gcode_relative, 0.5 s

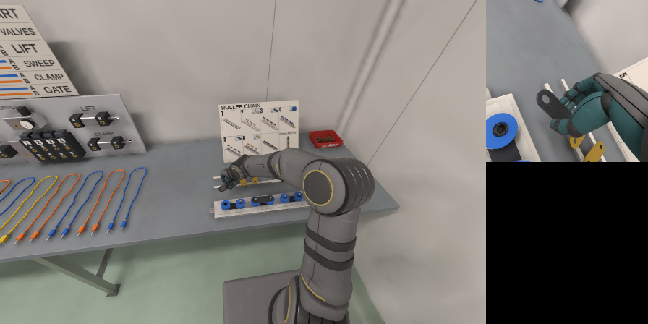R 514 143 80, 0 -1 -100, 91 42 -1, 24, tips 13 20 104, 18 57 105, 3 57 105. Base. Head -8 43. Camera 22 148 670, 72 -10 -68, -14 -99 0

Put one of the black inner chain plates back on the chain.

G91 G1 X-22.1 Y3.5 Z-9.4 A0.3 B-0.5 C-19.1 S9.8
